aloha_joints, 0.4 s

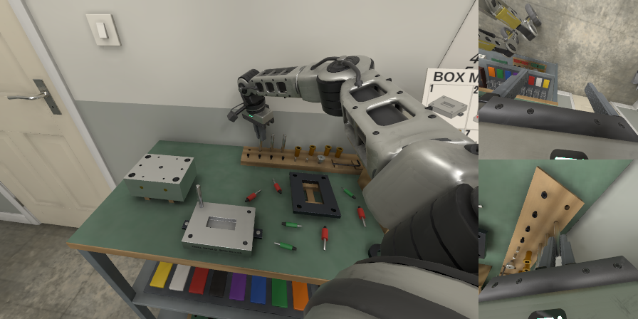R joints 102 47 -123 50 -85 78 -87, 542 -520 84, -1 -29 -96, 100 -3 0, 11. L joints 136 65 -116 123 114 -94 9, 335 260 223, 0 0 -100, 72 69 0, 110. Torso joints 393. Base. Head -40 36. Camera 107 -55 441, 62 -51 -59, -64 -77 0
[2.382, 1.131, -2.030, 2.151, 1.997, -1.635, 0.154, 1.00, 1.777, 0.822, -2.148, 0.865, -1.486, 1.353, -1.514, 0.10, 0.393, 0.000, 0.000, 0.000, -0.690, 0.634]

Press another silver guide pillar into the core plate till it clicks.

[2.381, 1.131, -2.030, 2.151, 1.997, -1.635, 0.153, 1.00, 1.903, 0.907, -2.154, 1.109, -1.547, 1.398, -1.497, 0.00, 0.393, 0.000, 0.000, 0.000, -0.690, 0.634]
